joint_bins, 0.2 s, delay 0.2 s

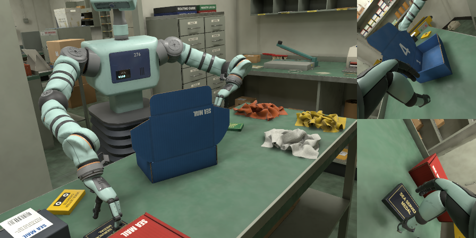R joints 62 43 -50 41 79 -50 1, 685 -366 39, 6 -20 -98, 96 29 0, 76, tips 12 -5 105, 17 83 105, 3 84 105. L joints 38 58 -25 105 117 -80 -8, 461 196 147, -1 -16 -99, -36 92 -14, 44, tips 12 -11 104, 18 -67 105, 4 -67 105. Torso joints 300. Base. Camera 1337 -525 510, -81 49 -32, 53 84 -7

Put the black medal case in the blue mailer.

128 125 129 122 128 131 123 238 128 128 128 128 128 128 128 128 128 128 128 128 128 128 128 128 138 128 128 128 128 128 128 128 128 128 128 128 128 128
